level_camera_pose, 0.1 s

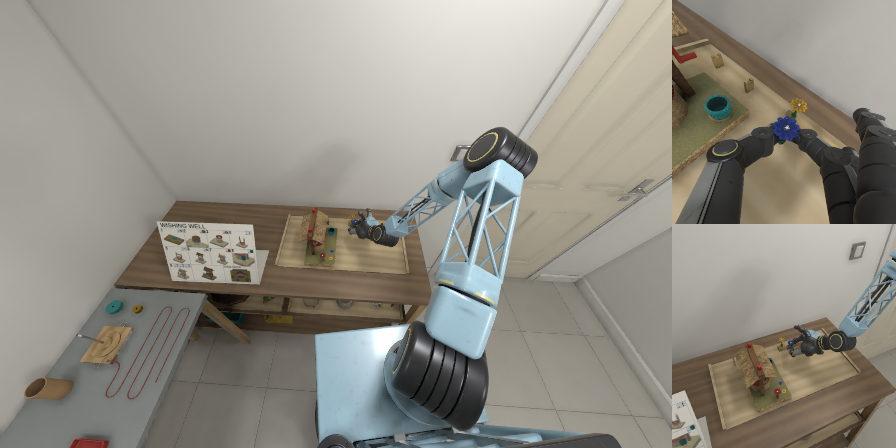R 103 896 753, -36 59 72, 83 -14 53, 0, tips 0 -13 175, 30 98 175, 0 9 178, -30 96 175. Camera 998, 0 76 64, 100 0 0
R526724438464559572583486553000t500500500i500500500m500500500r500500500

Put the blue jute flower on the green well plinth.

R518723428453559565573486566000t500508497m500487494
